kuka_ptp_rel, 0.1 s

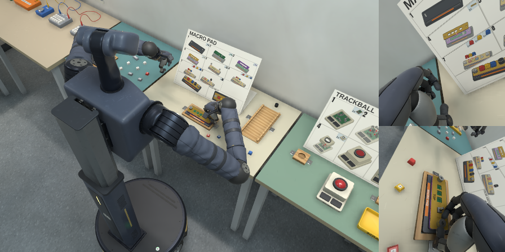R joints 24 44 -38 111 64 -65 -26, 451 -152 19, 0 -1 -100, 41 91 -1, 8, tips 17 30 107, 18 63 108, 7 43 65, -9 40 58, -22 41 53. L joints 71 50 -84 116 39 -79 79, 537 189 113, 0 0 -100, -99 -15 0, 17, tips 17 -24 106, 17 -70 108, 6 -43 74, -10 -40 66, -21 -39 59. Torso joints 697. Base. Camera -413 -671 1236, 50 37 -78, 59 -80 -1

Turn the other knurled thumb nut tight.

R: PTP_REL {A1 0.15, A2 -0.03, A3 0.02, A4 -0.21, A5 0.35, A6 -0.18, A7 -0.44}
L: PTP_REL {A1 0.00, A2 -0.06, A3 -0.01, A4 -0.11, A5 0.02, A6 0.03, A7 -0.04}
